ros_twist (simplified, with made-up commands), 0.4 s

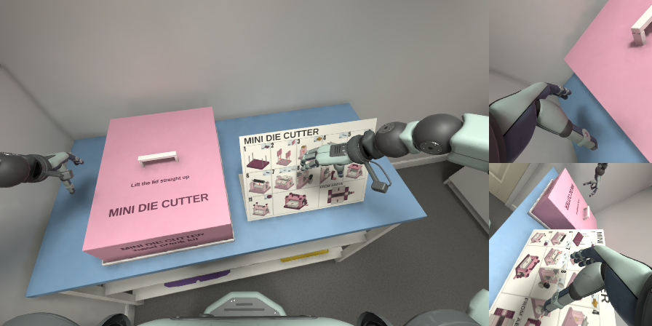R 462 -212 227, 17 -6 -98, 27 96 -2, 81, tips 13 -10 103, 18 89 104, 3 90 105, -11 90 102. L 475 487 187, -1 0 -100, -97 -23 0, 81, tips 13 11 103, 20 -89 104, 5 -89 105, -8 -34 55. Base. Head 0 55. Camera 126 1 741, 58 0 -82, -1 -100 0

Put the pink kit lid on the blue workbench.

right_twist: {linear: {x: -0.040, y: -0.022, z: -0.133}, angular: {x: -0.04, y: -0.08, z: 0.70}}
right_gripper: {position: 0.081}
right_thumb: {thumb_x: 0.000, thumb_y: 0.000, thumb_z: 0.000}
right_index: {index_x: 0.000, index_y: 0.000, index_z: 0.000}
right_middle: {middle_x: 0.000, middle_y: 0.000, middle_z: 0.000}
right_ring: {ring_x: 0.000, ring_y: 0.000, ring_z: 0.000}
left_twist: {linear: {x: -0.001, y: 0.007, z: -0.010}, angular: {x: 0.00, y: 0.00, z: 0.01}}
left_gripper: {position: 0.081}
left_thumb: {thumb_x: 0.000, thumb_y: 0.000, thumb_z: 0.000}
left_index: {index_x: 0.000, index_y: 0.000, index_z: 0.000}
left_middle: {middle_x: 0.000, middle_y: 0.000, middle_z: 0.000}
left_ring: {ring_x: 0.000, ring_y: 0.000, ring_z: 0.000}
cmd_vel: {linear: {x: 0.000, y: 0.000}, angular: {z: 0.000}}
head: {pan: 0.00, tilt: 0.00}
